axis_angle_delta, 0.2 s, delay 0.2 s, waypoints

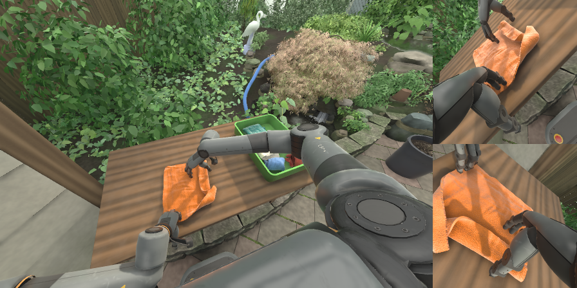R 535 -81 29, -4 -20 -98, 17 96 -20, 85, tips 16 -4 124, 28 97 125, 6 98 125, -17 97 121. L 305 77 29, -15 3 -99, -97 18 15, 85, tips 17 4 123, 28 -97 125, 6 -98 125, -17 -98 121. Base. Camera 125 -27 680, 64 -23 -73, -33 -94 0

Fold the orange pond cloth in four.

right position: -0.1 -0.1 -0.2; rotation: -0.32 0.93 -0.16 0.5; gripper: 8.7; thumb: 0.0 0.0 0.0; index: 0.0 0.1 0.0; middle: 0.0 0.2 0.0; ring: 0.0 0.0 0.0
left position: 0.0 0.0 1.2; rotation: 0.23 0.96 -0.16 0.6; gripper: 8.5; thumb: 0.0 -0.1 0.0; index: 0.0 0.1 0.0; middle: 0.0 0.0 0.0; ring: 0.0 0.0 0.0
base: 0.0 0.0 0.0
